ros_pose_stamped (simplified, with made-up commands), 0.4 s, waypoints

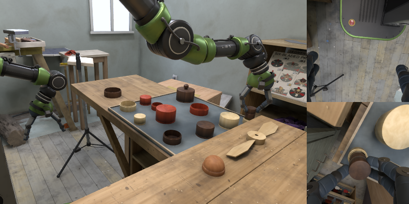R 729 -349 875, -2 4 -100, -57 82 5, 26, tips 0 -20 144, 12 22 146, -12 22 146. L 101 221 699, 0 0 -100, -100 0 0, 126, tips 0 75 145, 12 -74 147, -12 -74 147. Base. Camera -68 -714 1196, 59 72 -37, 78 -62 4
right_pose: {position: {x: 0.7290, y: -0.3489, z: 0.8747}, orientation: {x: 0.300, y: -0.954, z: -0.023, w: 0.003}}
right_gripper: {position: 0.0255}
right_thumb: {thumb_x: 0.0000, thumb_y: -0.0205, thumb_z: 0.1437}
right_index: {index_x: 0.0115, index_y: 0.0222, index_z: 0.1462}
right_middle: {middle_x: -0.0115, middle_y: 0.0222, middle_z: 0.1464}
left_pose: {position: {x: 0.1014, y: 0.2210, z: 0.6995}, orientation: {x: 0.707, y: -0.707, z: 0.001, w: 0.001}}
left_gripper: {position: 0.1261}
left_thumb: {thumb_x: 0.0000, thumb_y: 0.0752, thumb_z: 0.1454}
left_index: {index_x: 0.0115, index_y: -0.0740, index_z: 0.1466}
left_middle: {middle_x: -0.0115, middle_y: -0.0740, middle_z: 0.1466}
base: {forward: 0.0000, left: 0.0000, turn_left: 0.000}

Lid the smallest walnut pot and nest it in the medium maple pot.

right_pose: {position: {x: 0.7293, y: -0.3496, z: 0.8655}, orientation: {x: 0.300, y: -0.953, z: -0.034, w: 0.005}}
right_gripper: {position: 0.0102}
right_thumb: {thumb_x: 0.0000, thumb_y: 0.0021, thumb_z: 0.1342}
right_index: {index_x: 0.0115, index_y: 0.0031, index_z: 0.1392}
right_middle: {middle_x: -0.0115, middle_y: 0.0016, middle_z: 0.1389}
left_pose: {position: {x: 0.1015, y: 0.2211, z: 0.6994}, orientation: {x: 0.707, y: -0.707, z: 0.001, w: 0.001}}
left_index: {index_x: 0.0115, index_y: -0.0741, index_z: 0.1465}
left_middle: {middle_x: -0.0115, middle_y: -0.0741, middle_z: 0.1465}
base: {forward: 0.0002, left: 0.0000, turn_left: 0.000}
